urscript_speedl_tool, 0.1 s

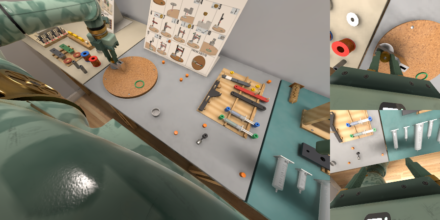R 307 181 -8, 0 100 0, 82 0 -57, 110. L -266 383 483, 0 100 0, 95 0 -31, 26. Base. Head 34 63. Camera 437, 0 89 45, 100 0 0

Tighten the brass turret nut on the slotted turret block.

speedl(in_tool([0.000, 0.000, 0.000, 0.00, 0.00, 0.00]), a=5) # right
rq_move(0) # right
speedl(in_tool([-0.001, 0.000, 0.000, 0.03, 0.08, 0.69]), a=5) # left
rq_move(255) # left
set_base([0.000, 0.000, 0.00])
set_head([0.00, 0.00])
